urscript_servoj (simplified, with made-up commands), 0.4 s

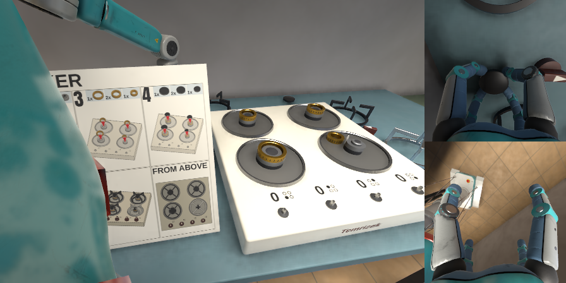R joints 91 103 -77 134 -70 86 -11, 303 -368 347, 1 1 -100, -49 -87 -1, 126, tips 0 -73 123, 72 0 123, 0 72 123, -72 0 123. L joints 34 70 -60 53 -85 60 -90, 398 645 11, 0 0 -100, 25 -97 0, 39, tips 0 23 122, 27 0 121, 0 -29 122, -26 0 121. Torso joints 533. Base. Head 52 38. Camera 129 68 340, 49 62 -61, 78 -62 0
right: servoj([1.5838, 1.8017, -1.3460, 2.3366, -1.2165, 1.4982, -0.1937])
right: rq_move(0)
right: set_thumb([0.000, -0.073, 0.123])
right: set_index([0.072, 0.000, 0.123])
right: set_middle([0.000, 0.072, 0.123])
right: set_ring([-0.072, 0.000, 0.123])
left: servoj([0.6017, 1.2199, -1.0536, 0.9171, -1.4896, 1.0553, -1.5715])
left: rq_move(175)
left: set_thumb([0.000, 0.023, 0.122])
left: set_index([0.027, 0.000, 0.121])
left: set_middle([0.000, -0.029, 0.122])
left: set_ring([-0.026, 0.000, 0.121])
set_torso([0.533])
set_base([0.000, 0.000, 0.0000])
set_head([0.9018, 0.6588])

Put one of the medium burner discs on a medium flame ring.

right: servoj([1.5833, 1.8024, -1.3464, 2.3364, -1.2168, 1.4977, -0.1949])
left: servoj([0.6251, 1.3455, -1.0418, 1.1035, -1.4894, 1.1138, -1.4713])
left: rq_move(206)
left: set_thumb([0.000, -0.007, 0.101])
left: set_index([-0.014, 0.000, 0.093])
left: set_middle([0.000, 0.016, 0.090])
left: set_ring([0.015, 0.000, 0.092])
set_base([0.000, 0.000, -0.0002])
set_head([0.8998, 0.6581])
